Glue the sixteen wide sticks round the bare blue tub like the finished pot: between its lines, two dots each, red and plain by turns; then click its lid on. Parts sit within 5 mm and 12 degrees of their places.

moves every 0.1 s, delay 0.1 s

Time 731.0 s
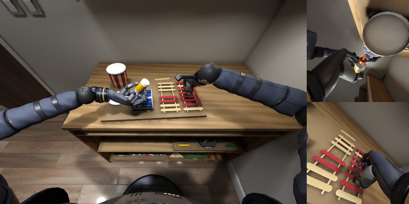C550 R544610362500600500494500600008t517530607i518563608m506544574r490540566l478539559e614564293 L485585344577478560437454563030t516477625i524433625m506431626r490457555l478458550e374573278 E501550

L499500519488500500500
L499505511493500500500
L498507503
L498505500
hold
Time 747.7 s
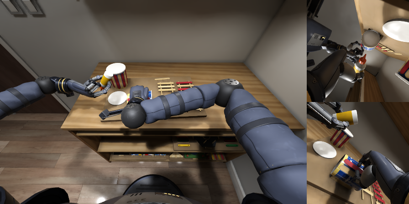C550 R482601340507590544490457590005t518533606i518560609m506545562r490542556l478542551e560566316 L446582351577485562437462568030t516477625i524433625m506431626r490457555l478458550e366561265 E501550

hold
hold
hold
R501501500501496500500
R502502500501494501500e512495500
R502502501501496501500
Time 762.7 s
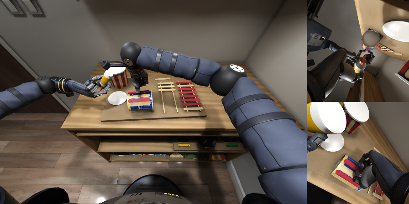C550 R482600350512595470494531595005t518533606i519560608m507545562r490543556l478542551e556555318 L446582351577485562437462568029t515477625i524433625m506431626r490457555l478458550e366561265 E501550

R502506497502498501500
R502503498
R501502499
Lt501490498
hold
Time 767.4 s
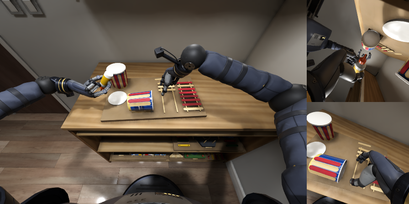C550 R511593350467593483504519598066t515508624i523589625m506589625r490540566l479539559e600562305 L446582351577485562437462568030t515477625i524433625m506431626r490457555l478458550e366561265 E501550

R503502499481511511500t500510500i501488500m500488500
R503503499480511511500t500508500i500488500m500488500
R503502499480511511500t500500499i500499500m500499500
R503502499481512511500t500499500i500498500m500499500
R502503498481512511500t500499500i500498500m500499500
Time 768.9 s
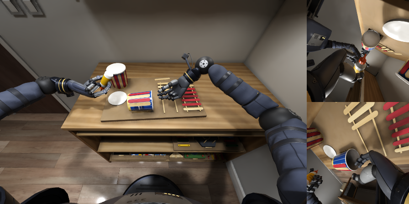C550 R507598346409513462505598520027t515526624i524568625m506568625r490540566l479539560e602580298 L446582351577485562437462568030t515477625i524433625m506431626r490457555l478458550e366561265 E501550

hold
hold
hold
hold
hold
R487500499
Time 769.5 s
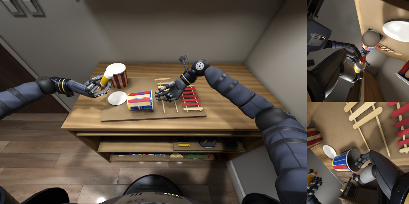C550 R505599346409513462506598521028t515525624i524569625m506568625r490540566l479539560e600582298 L446582351577485562437462568030t515477625i524433625m506431626r490457555l478458550e366561265 E501550

R475501498
R473502497500500501500
R478502498t500505500i500496500m500496500
R487501499m500495500
Rt500505500i500495500m500495500
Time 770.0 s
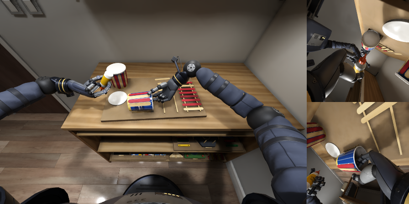C550 R495600345409513461505598521026t515526624i524568625m506567625r490540566l479539560e594583301 L446582351577485562437462568030t515477625i524433625m506431626r490457555l478458550e366561265 E501550

Rt500505500i500495500m500495500
Ri500495500m500495500
Rt500505500i500495500m500495500
Rt500505500i500495500m500495500
Rt500505500i500495500m500495500
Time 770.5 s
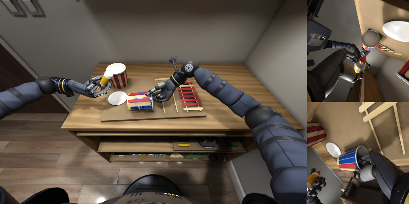C550 R494600345409513462505598521012t515533625i524560625m506560625r490540566l479539560e593583302 L446582351577485562437462568030t515477625i524433625m506431626r490457555l478458550e366561265 E501550

Rt500505500i500495500m500494500
Rt500505500i500495500m500494500
R500498499t500503499i500499500m500498499
R500492498503500500500t500509496i499497498m499497497r500501499l500500499
R500486497507500500500t501515494i498494497m499494496r500500497l500500497
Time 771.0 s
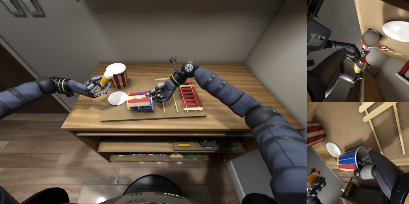C550 R494600345409513462505598521002t515537625i524554626m507554627r490540566l479539560e593583302 L446582351577485562437462568030t515477625i524433625m506431626r490457555l478458550e366561265 E501550

R501489494514501499500t502518493i498492497m499492496e513492496
R501497492520501499500i498492497r500500497l501500497e518496491
R501502491523501500500r500500497
R501504490523501500500i498491496r500500497l501501498
R501505490523501499500t501516494r500500497l500500498
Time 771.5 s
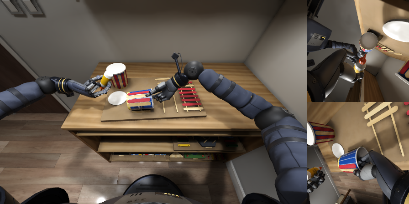C550 R494597342408524468506588548000t515539624i523555626m506553625r490540562l479539556e600581299 L446582351577485562437462568030t515477625i524433625m506431626r490457555l478458550e366561265 E501550

R501505491523501499500
R501506492523501500500r500501497l500500498
R501507492523501500500
R501508493523501499500
R500508494523501499500r500501499l500501499
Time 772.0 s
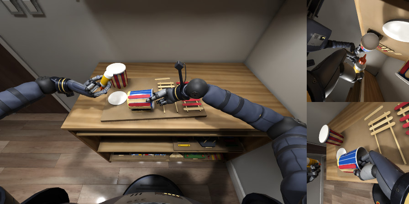C550 R494600338408535481508563578000t515539624i523554625m506553625r490540558l479540553e607585291 L446582351577485562437462568030t515477625i524433625m506431626r490457555l478458550e366561265 E501550

R500508494523501500500
R501509494524501500500
R501509496524501499500r499501499l500501499e502521479
R501509497522501499500e499521479
R500508498518501500500e498520481
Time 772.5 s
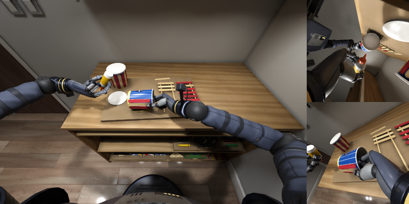C550 R495605336409541501510519598000t515539624i523554625m506553625r490542557l478541551e610595281 L446582351577485562437462568030t515477625i524433625m506431626r490457555l478458550e366561265 E501550

R500506498513501500500
hold
R500501500502500500500
hold
hold
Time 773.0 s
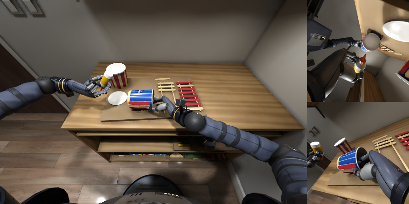C550 R495608335409540510511499599000t515539624i523554625m506553625r490542556l478542551e609602274 L446582351577485562437462568030t515477625i524433625m506431626r490457555l478458550e366561265 E501550

hold
R501503501502497501500
R501507502504493502500
R501509502504493501500
R500508502503494501500t501512496i499494498m500494497r500501500
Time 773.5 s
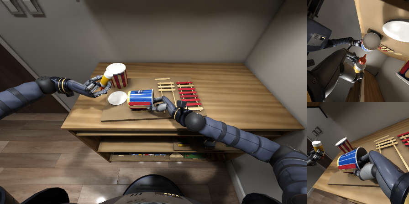C550 R495609336408539507506496600000t515539624i523554625m506553625r490542556l478542551e610601274 L446582351577485562437462568030t515477625i524433625m506431626r490457555l478458550e366561265 E501550

Rt500504499i500498499m500498499
R500501500t500499500i500501500m500501500r500499500
R500500499500499500500t500498500i500502500m500502500r500499500
Rt500497500i500503500m500503500
Rt500496500i500504500m500504500
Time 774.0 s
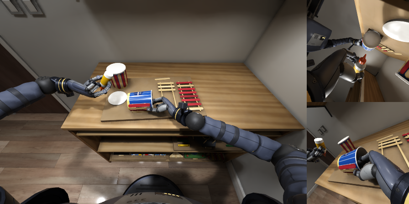C550 R495611336407538502500493600003t515537624i524556625m506555626r490542556l478542551e611600274 L446582351577485562437462568030t515477625i524433625m506431626r490457555l478458550e366561265 E501550

Rt500493500i500507500m500509500r500500503l500499504
Rt500494500i500506500r500499503l500499503
Rr500499507l501498506
Ri500502500l501500503
R502500500t500499500r500500504l500500503 L502500499501500500500
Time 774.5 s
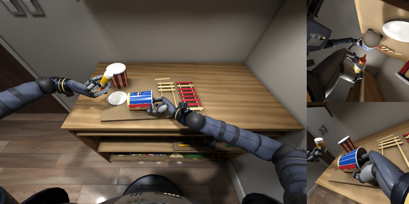C550 R495612336407538502500493600019t515530624i524564625m506564625r490541560l478540555e611599274 L446582351577485562437462568030t515477625i524433625m506431626r490457555l478458550e366561265 E501550

R511499501r500500502l500500502 L512499493504500500500
R521497501500500499500r500500502l501499502 L523498485507500501500
R526493503501500494500l501500501 L535498477511500501500
R525488506501500488500l500500501 L542498473514500501500
R519485509501500483500 L544498472514500501500
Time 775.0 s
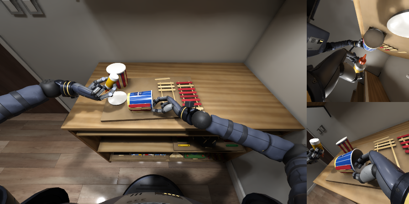C550 R501611336408540502500494600021t515529624i524565625m506565625r490540565l479539559e617593273 L453581346577481561437457565030t515477625i524433625m506431626r490457555l478458550e366562263 E501550

R514484510501500480500 L544499473514500501500
R511484510501500479500 L544505477512500501500
R510485509501500480500e499465520 L543512483509501500500
R508489507501500485500 L535515491505501500500
R505492505501500490500 L524515497
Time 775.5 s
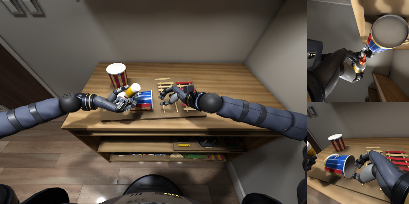C550 R511603342429570504497491600021t515529624i524565625m506565625r490541566l478539559e620572283 L479583332577466554438441551030t515477625i524433625m506431626r490457555l478458550e368568267 E501550

R502496502500500494500 L512509499
hold
R500499500
L500499500
hold
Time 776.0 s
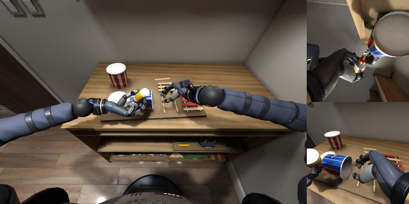C550 R513602343436577504496491600021t515529624i524565625m506565625r490541566l478539559e620568286 L486587331577466554438440551030t515477625i524433625m506431626r490457555l478458550e371572271 E501550

Rt500496501i500506502m500497497
Rt500483502i498519503m499485486
Rt500470501i496531501m499480468
Rt501467498i493531496m501484458
Rt500476496i494520495m501494470
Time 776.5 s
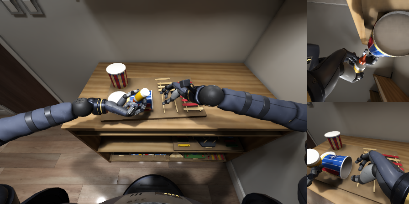C550 R513601343436577504496491600040t515512627i522585629m505548608r490541566l478539559e620568286 L486587331577466554438440551030t515477625i524433625m506431626r490457555l478458550e371571271 E501550

Ri496509497
Rm500500495
Rm500501496
hold
hold
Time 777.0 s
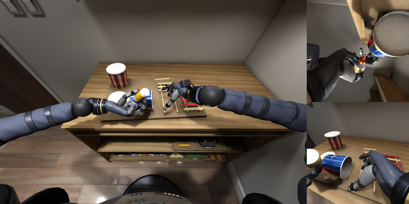C550 R513601343436577504496491600071t515488623i515605624m506543575r490541566l478539559e620568286 L486587331577466554438440551030t515477625i524433625m506431626r490457555l478458550e371571271 E501550

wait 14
R504492503500500497500t500514502i499493502 L501506506
R511486507500500493500t501517499i500489501 L502511511501499500500
R522495514499500486500t500516495i500488501 L500512511
R530509519498500479500t500512488i500489495 L498509507
R534514522498500476500t501511485i500488488 L498505503
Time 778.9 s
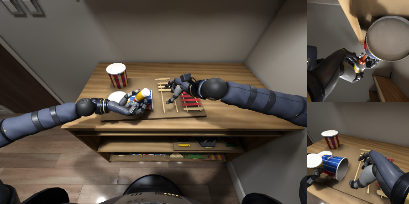C550 R517598345442581504496492600052t515503623i515595626m506544574r490540566l478539559e620563286 L486590334577465554438439550030t515477625i524433625m506431626r490457555l478458550e372574273 E501550

R535515523498500475500t502512488i501488483e494483510 L500500501
R535515522498500475500t501512494i501490488 L501496498
R533514521499501477500t500510498i501490494 L504493495
R527512517499501481500t501510500i501490499 L516492495
R519508513499500486500i502489500 L528493497
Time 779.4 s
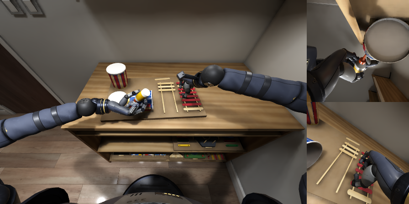C550 R537607357483599501494498600023t517522607i516576608m506544574r490541566l478539559e617556292 L486591335577465554438439550030t515477625i524433625m506431626r490457555l478458550e372574273 E501550

R510505507500500493500i501495500 L534496500
Rt500498500i500499500 L532499502
Rt499496499i500497499m500500499l501500499 L519503503
Rt500498500i500498500m501500500l501500500 L504506504
Rt500501499i500498499m501500500 L498505503
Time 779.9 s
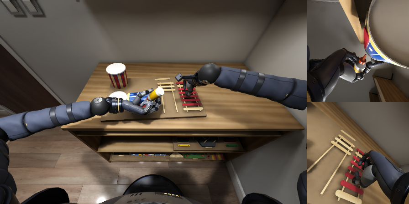C550 R544610362500600500494500600011t517528607i518565608m506543574r490540566l478539559e614555293 L501589335577465554438439550030t515477625i524433625m506431626r490457555l478458550e379577283 E501550

Rt501506498i501495498m500500498r500500498l500500499 L499501500
Rt500501500i500499500m499500500r500500501l500499500 L501496497
Rt500503499i500497499m499500499r500500499l500500499 L502492497499500500500
Rt500500501i500502501m500500502r500500501l500500501 L501489503495500500500
Ri500502501m500500501 L499488510491500500500
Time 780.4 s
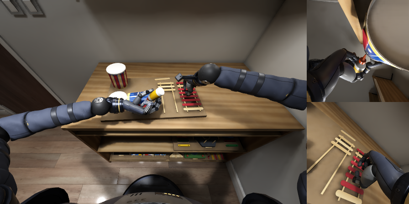C550 R544610362500600500494500600007t518531606i518561607m506543573r490540565l479539559e615555293 L501589335577466554438439550030t515477625i524433625m506431626r490457555l478458550e380577284 E501550

L498490515489500499500e502481511
L499494516489500499500e503486510
L499501511493500500500
L499506505
L499505502
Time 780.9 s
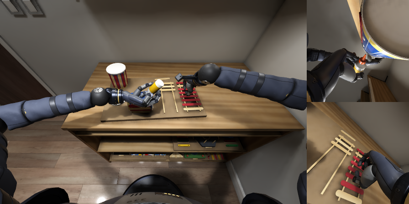C550 R544610362500600500494500600007t518531606i518563608m506543574r490540566l479539560e615555293 L500585341577475559438449559030t515477625i524433625m506431626r490457555l478458550e381570288 E501550

hold
L501496498
L499492497
L486494497
L473498498
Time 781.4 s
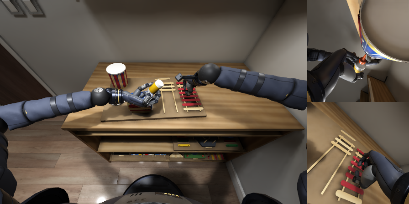C550 R544610362500600500494500600007t518531606i518563608m506543574r490540566l479539560e615555293 L500585341577475559437450560030t515477625i524433625m506431626r490457555l478458550e380569288 E501550

L466503499
L467506500
L480507502
L493508503
L500506502
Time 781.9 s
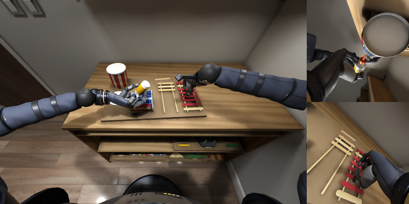C550 R544610362500600500494500600007t518531606i518563608m506543574r490540566l479539560e615555294 L486586341577475559437449559030t515477625i524433625m506431626r490457555l478458550e373568278 E501550

L500502501
L501495499
L501492497
L501494498
hold
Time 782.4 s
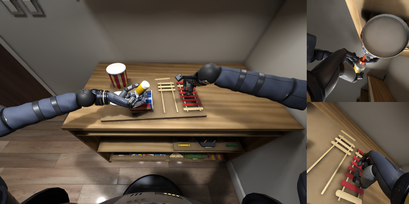C550 R544610362500600500494500600007t518531606i518563608m506543574r490540566l479539560e615555294 L486587341577475559437450559030t515477625i524433625m506431626r490457555l478458550e373568278 E501550

hold
hold
L500496506495500499500
L499493514491500499500
L499495518489500500500
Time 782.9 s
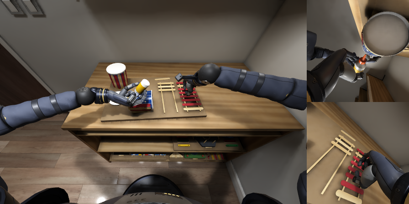C550 R544610362500600500494500600007t518531606i518563608m506543574r490540566l479539560e615555294 L486585343576477560437453562030t515477625i524433625m506431626r490457555l478458550e374568278 E501550

L499500516489500500500
L499505509493500499500
L499508502
L499506500
hold
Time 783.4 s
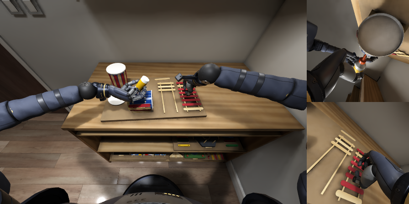C550 R544610362500600500494500600007t518531606i518563608m506543574r490540566l479539560e615555293 L485587348576485563437462567030t515477625i524433625m506431626r490457555l478458550e376567282 E501550

L501496500
L504491500
L515490500
L528492500
L534496501
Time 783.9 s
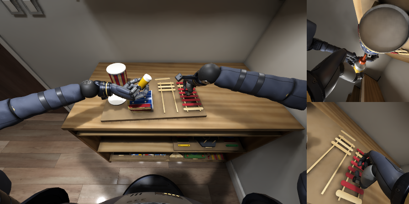C550 R544610362500600500494500600007t518531606i518563608m506543574r490540566l479539560e615555294 L489584349576484563437462567030t515477625i524433625m506431626r490457555l478458550e377566284 E501550

L532499501e517499521
L519504500
L504507499
L498506499
L498501500
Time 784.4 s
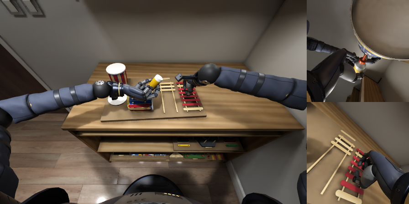C550 R544610362500600500494500600007t518531606i518563608m506543574r490540566l479539560e615555293 L500586349576484563437462567030t515477625i524433625m506431626r490457555l478458550e383567292 E501550

L501496500
R501500500 L502492502499500501500
L501492508495500500500
L499496516491500499500
L499501518489500499500
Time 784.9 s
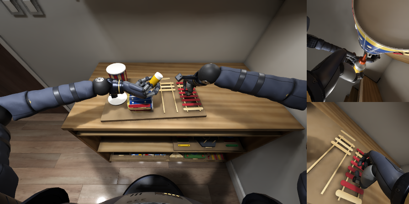C550 R544610362500600500494500600007t518531606i518563608m506543574r490540566l479539560e615555294 L500583352576488564437465569030t515477625i524433625m506431626r490457555l478458550e384565293 E501550

L500505516489500500500
L500507508493500500500
L499507500
L499506497
hold
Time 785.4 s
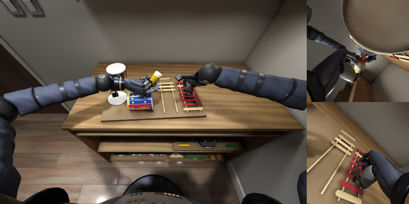C550 R544610362500600500494500600007t518531606i518563608m506543574r490540566l479539560e615555293 L499587356576495565437474573030t515477625i524433625m506431626r490457555l478458550e386565296 E501550

hold
hold
hold
L500499500
L500495501
L499492502
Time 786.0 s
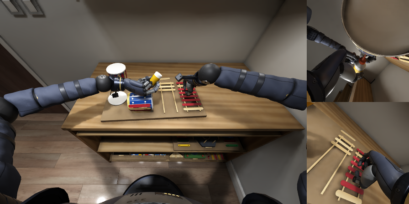C550 R544610362500600500494500600007t518531606i518563608m506543574r490540566l479539560e615555293 L500587356576495565437474573030t515477625i524433625m506431626r490457555l478458550e386565296 E501550

L487494502
L472499501
L465503499
L468506497
L480508497
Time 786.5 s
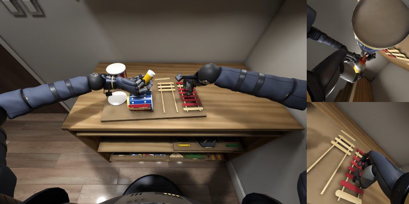C550 R544610362500600500494500600007t518531606i518563608m506543574r490540566l479539560e615555293 L490586357576495565437474573030t515477625i524433625m506431626r490457555l478458550e381564291 E501550

L493508497
L500505498
L501501499
L501496501
L500491502
